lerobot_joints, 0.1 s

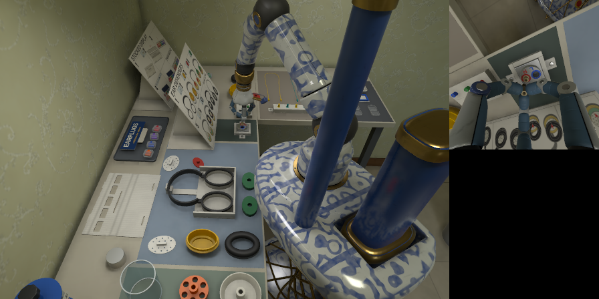R joints -12 46 -16 103 21 33 -114, 529 -2 56, 1 -1 -100, -12 99 -1, 7, tips 0 -11 132, 10 6 132, -10 5 132. Torso joints 593. Base. Camera -355 527 843, 65 -32 -69, -45 -89 0
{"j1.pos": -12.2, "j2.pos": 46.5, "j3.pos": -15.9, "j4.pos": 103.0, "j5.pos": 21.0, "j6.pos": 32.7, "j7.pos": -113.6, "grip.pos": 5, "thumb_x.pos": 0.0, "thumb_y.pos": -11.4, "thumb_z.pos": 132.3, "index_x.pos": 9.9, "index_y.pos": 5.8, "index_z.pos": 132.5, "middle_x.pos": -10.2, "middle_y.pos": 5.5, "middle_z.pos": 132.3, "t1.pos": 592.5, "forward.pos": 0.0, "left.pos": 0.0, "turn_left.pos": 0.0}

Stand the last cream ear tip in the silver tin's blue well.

{"j1.pos": -14.3, "j2.pos": 45.2, "j3.pos": -16.9, "j4.pos": 106.9, "j5.pos": 23.1, "j6.pos": 31.0, "j7.pos": -108.1, "grip.pos": 0, "thumb_x.pos": 0.0, "thumb_y.pos": -9.1, "thumb_z.pos": 130.9, "index_x.pos": 5.6, "index_y.pos": 3.0, "index_z.pos": 129.8, "middle_x.pos": -6.2, "middle_y.pos": 3.5, "middle_z.pos": 129.4, "t1.pos": 592.5, "forward.pos": 0.0, "left.pos": 0.0, "turn_left.pos": 0.0}
